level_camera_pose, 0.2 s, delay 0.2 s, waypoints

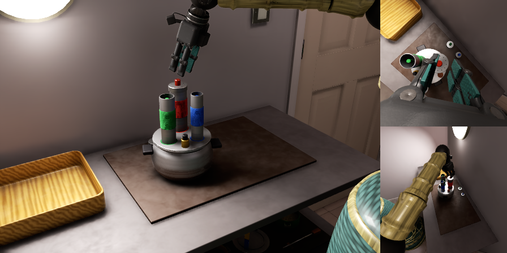R -31 356 1118, -30 93 18, 51 0 86, 32. Base. Camera 702, -1 45 89, 100 2 0
R492589530470593518551500586032 B500500500

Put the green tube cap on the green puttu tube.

R501578540469593519553500585032
